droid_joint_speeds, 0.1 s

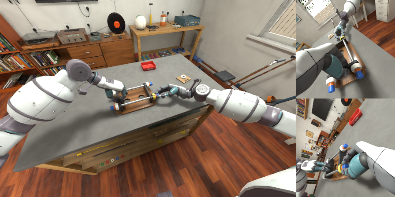R joints 50 67 -42 112 -47 27 -155, 619 -173 58, -17 98 -11, 94 13 -32, 11, tips 21 41 152, 33 72 154, 8 73 154. L joints 78 43 -49 114 82 -77 -25, 628 71 61, 0 0 -100, -14 99 0, 6, tips 21 -45 152, 29 -70 154, 6 -71 154. Torso joints 411. Camera 220 -17 519, 63 -14 -76, -22 -98 0

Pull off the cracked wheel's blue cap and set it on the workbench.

[0.00, 0.00, 0.00, 0.00, 0.00, 0.00, 0.00, 1.00, -0.001, -0.013, 0.012, 0.010, 0.011, 0.011, 0.002, 0.018, 0.011, 0.00, 0.00, 0.00, 0.00, 0.00, 0.00, 0.00, 1.00, 0.000, 0.000, 0.000, 0.000, 0.000, 0.000, 0.000, 0.000, 0.000, 0.000]
